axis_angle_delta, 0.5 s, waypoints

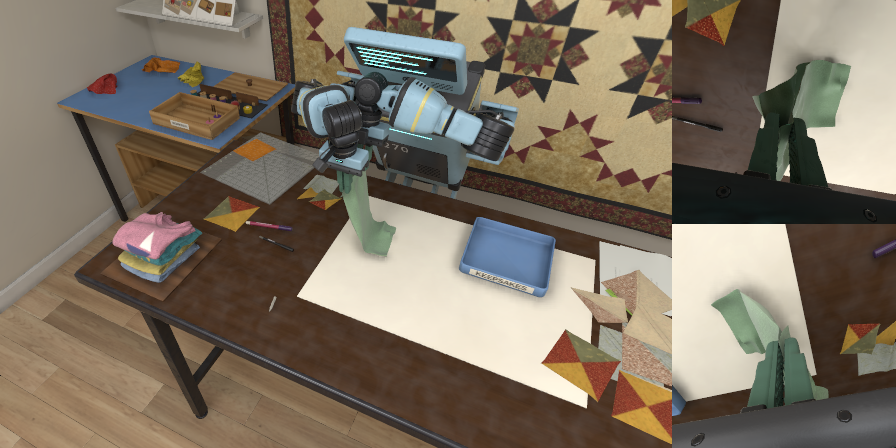R 563 -23 206, -10 -1 -99, 2 -100 1, 4. L 452 -27 207, 17 -1 -99, -2 100 -1, 11. Base. Camera 1364 378 900, -65 -35 -68, -46 89 -1

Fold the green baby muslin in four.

right position: -0.2 -0.3 1.0; rotation: -0.45 0.89 0.10 0.1; gripper: 0.5
left position: -0.2 -0.2 1.0; gripper: 0.6
